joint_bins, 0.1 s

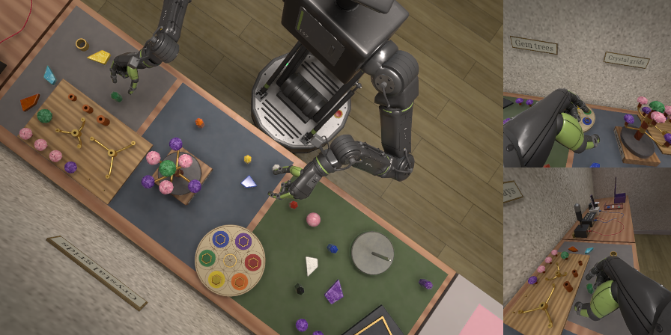R joints 42 49 -35 108 16 -93 126, 581 -358 222, 68 17 -72, 16 -98 -9, 32, tips 15 14 125, 15 78 126, 6 44 74, -10 40 66, -21 39 60. L joints 21 42 -7 141 30 -80 83, 469 198 310, 50 -58 -65, -84 -50 -20, 31, tips 15 -15 125, 15 -79 125, 6 -44 74, -10 -40 66, -22 -39 60. Torso joints 455. Base. Camera 557 190 1452, -6 -6 -100, -71 71 0

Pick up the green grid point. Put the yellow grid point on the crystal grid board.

130 124 125 112 126 130 122 84 128 128 128 128 128 128 128 128 128 128 128 128 128 128 128 127 125 116 127 122 124 125 84 128 128 128 128 128 128 128 128 128 128 128 128 128 128 128 128 128 128 128
